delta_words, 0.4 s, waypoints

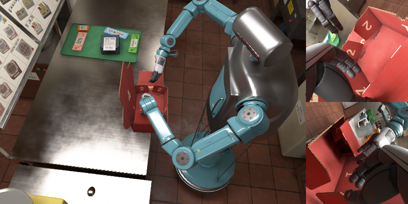R 47 1139 890, -42 89 -17, -8 -22 -97, 15, tips 15 31 124, 21 60 125, 4 61 125. L -1 1165 715, -25 97 2, -9 0 -100, 52, tips 15 -13 125, 21 -81 125, 4 -80 125. Base. Camera 2115, 4 84 54, 100 -4 0

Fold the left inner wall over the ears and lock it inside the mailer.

R left 22 down 50 near 13 tipaway 3 cw 1 tipleft 11 close 15t502515496i499489497m500494498 L down 5 near 2 tipaway 0 open 1t502501500i500500500m500501500 B500500500
